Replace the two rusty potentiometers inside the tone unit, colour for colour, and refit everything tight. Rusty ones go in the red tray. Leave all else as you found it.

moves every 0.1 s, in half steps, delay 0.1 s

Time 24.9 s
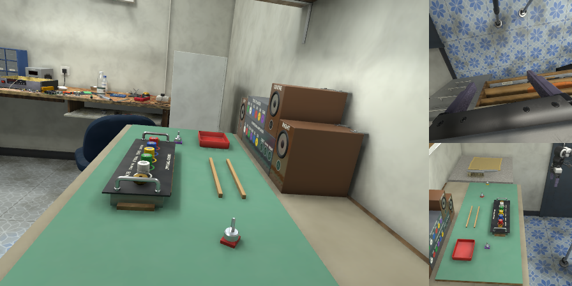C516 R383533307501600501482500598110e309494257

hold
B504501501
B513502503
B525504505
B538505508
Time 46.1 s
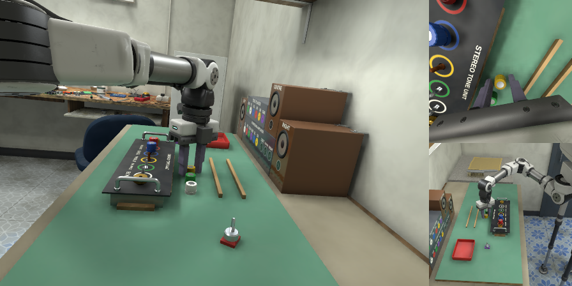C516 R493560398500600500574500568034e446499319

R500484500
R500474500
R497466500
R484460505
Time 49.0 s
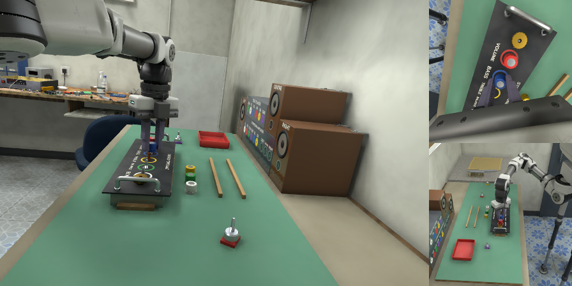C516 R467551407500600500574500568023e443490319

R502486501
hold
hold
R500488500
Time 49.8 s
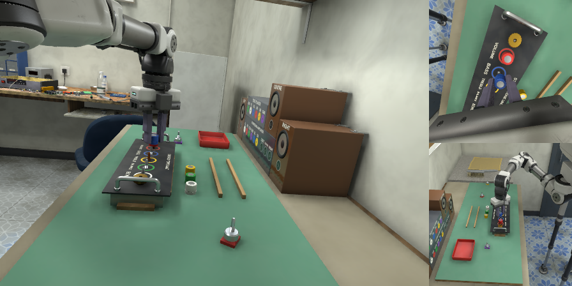C516 R469545407500600500574500568023e443488319

R572518507
R575526507
R570534507
R554542505
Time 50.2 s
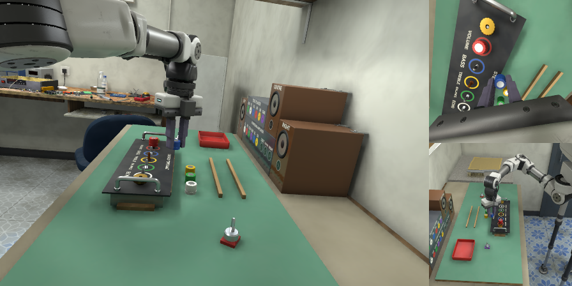C516 R483549409500600500574500568023e448492325

R533544503
R516536502
R504526501
R500518500
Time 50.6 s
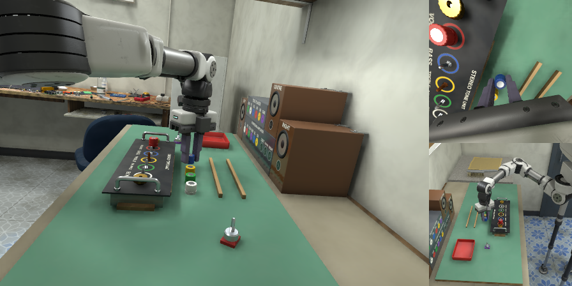C516 R492557410500600500574500568023e451496327

R500510500
R500504500
hold
hold
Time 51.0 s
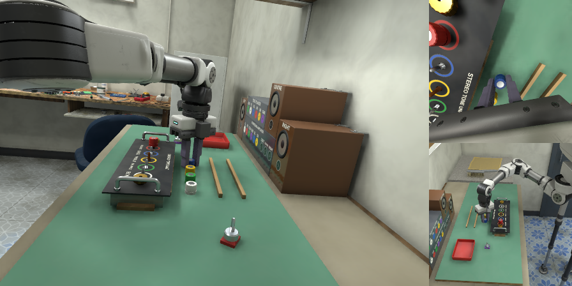C516 R492560410500600500574500568023e452498327

hold
R500500500500500500511
hold
hold
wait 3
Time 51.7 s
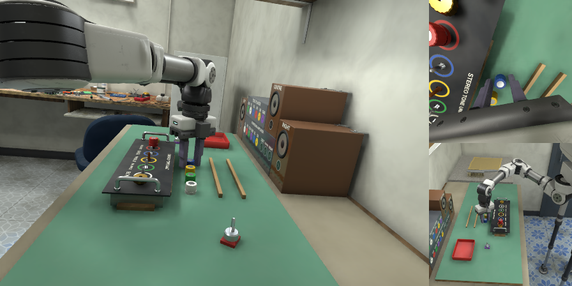C516 R492560409500600500574500568034e452498327

R500496500
R500490500
R500480500
R500468500
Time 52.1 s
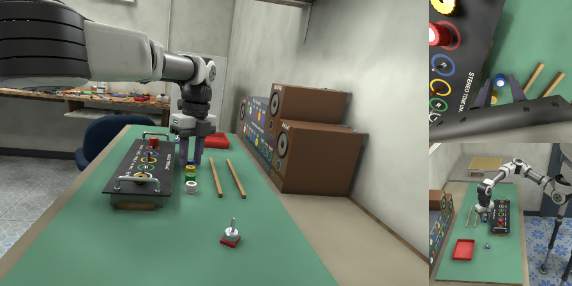C516 R492559410500600500574500568034e451497327

R490462503
R474460508
R456462515
R442468521
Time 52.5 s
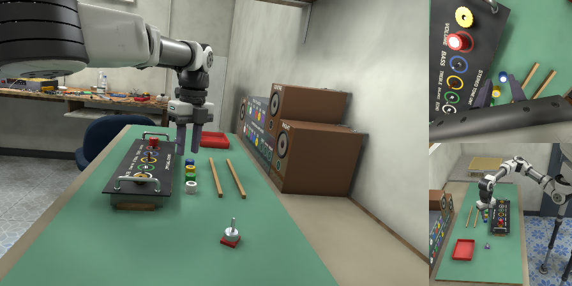C516 R488551411500600500574500568034e450493327

R431474525
R426480525
R430486523
R439494521
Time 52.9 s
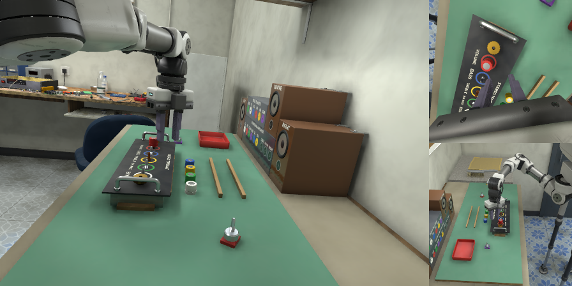C516 R473545416501600500574500568034e449489327

R455508516
R480522507
R496528502
R500524500
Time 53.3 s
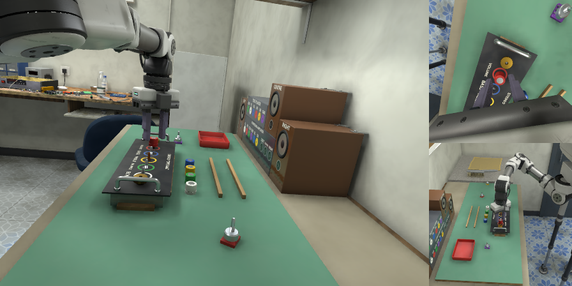C516 R466548418500600500574500568034e449488328

R500516500
hold
hold
hold
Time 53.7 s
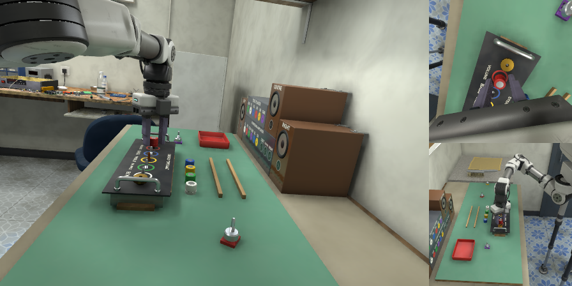C516 R466551418500600500574500568034e449489328

R500500500500500500465
hold
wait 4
R502498501
R502494501
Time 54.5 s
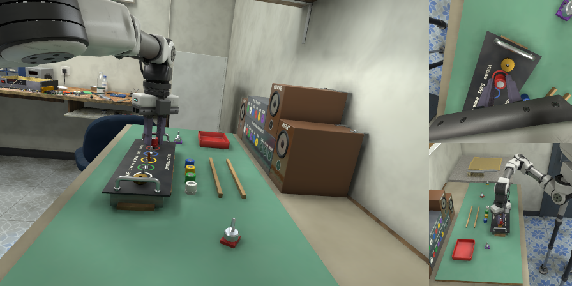C516 R466551418500600500574500568023e449489328

R502490501
R502486501
R502488501
R502496501
hold
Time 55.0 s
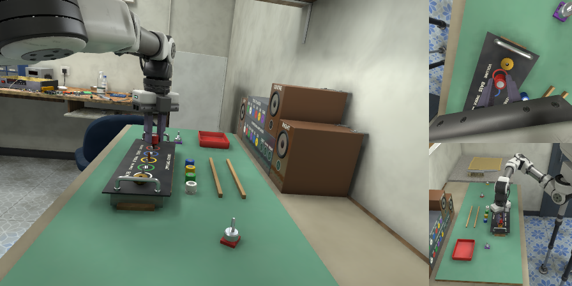C516 R466549418500600500574500568023e449488328

hold
R500488500
R503478500
R522482501
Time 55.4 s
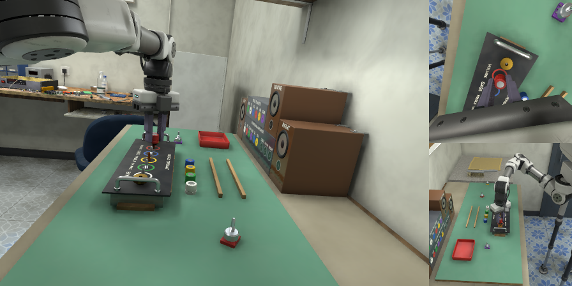C516 R466548418500600500574500568023e449488328

R542496504
R562510507
R574518508
R577526508
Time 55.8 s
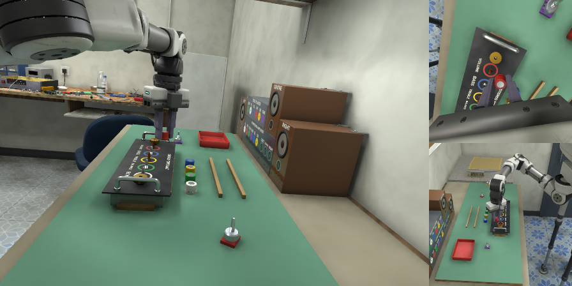C516 R474546419500600500574500568023e451489331

R571536506
R552542504
R532542504
R516536502
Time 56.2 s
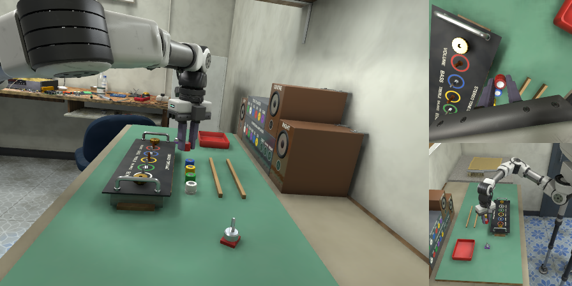C516 R488553421499600500574501568023e455494336

R504528501
R500518500
R499510502
hold
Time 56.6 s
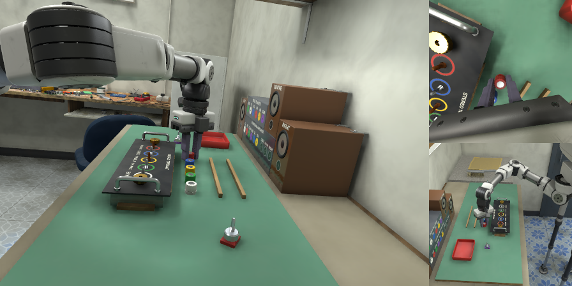C516 R490560421500600500574500568023e456497336

hold
hold
R500500500500500500511
hold
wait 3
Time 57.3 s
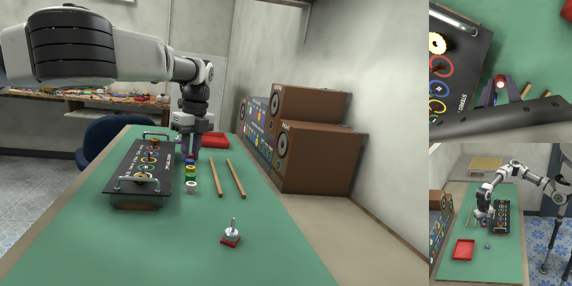C516 R490560421500600500574500568023e456497336

hold
R500496500
R500490500
R500480500
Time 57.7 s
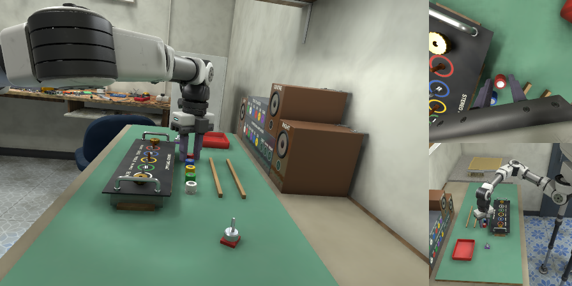C516 R490560421500600500574500568034e456497336

R500468500
R498466499500508500500
R497474500500524500500
R492482501500546500500
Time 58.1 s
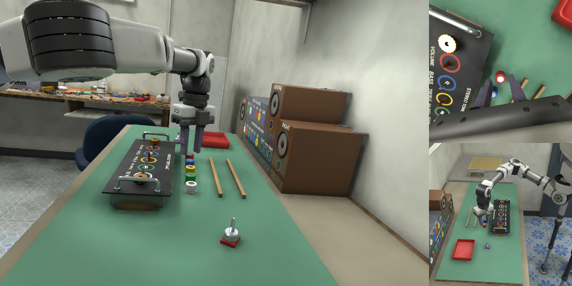C516 R490554421500600500575500566034e456494336

R488484503500566500500
R484486505500578500500
R481488506500580500500
R481490506500582500500e497494498
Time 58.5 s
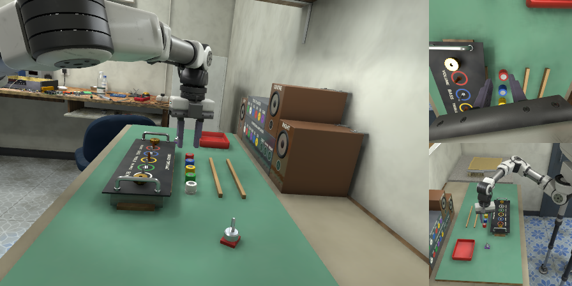C516 R488551422500600500596500528034e454489337

R479490504500582500500e498500496
R479492504500582500500e498496499
R479490504498582499500e501504498
R479490504498582499500e498498499
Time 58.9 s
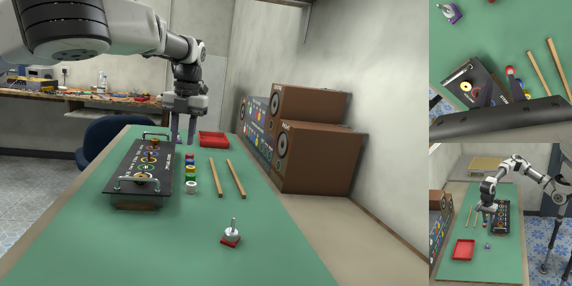C516 R483549423500600500595500469034e453487336

R478494506500580500500e498500499
R478494506500580500500e501506498
R478494506500582500500e498496499
R478494506500582500500e497490500
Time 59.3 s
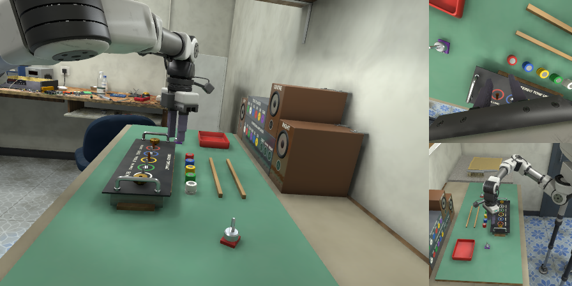C516 R479547424500600500561500421034e453488336

R478494506500582500500e501504498
R478494506500582500500
R478496506500582500500e499498502
R478496506498582499500e503506500
